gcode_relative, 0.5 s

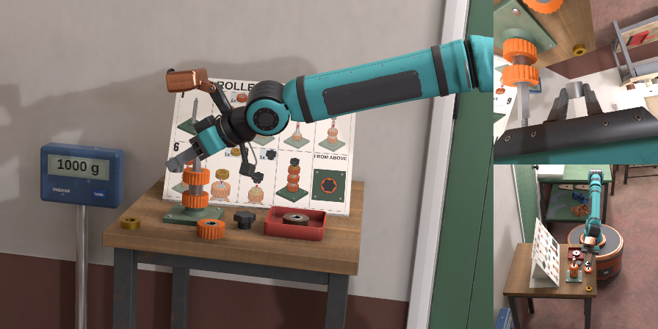R 891 275 142, 79 17 -58, -21 98 0, 29. Base. Camera -6 1515 528, 49 -83 -24, -85 -52 6

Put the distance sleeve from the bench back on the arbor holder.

G91 G1 X12.9 Y-69.2 Z51.3 A0.0 B0.0 C0.0 S0.0
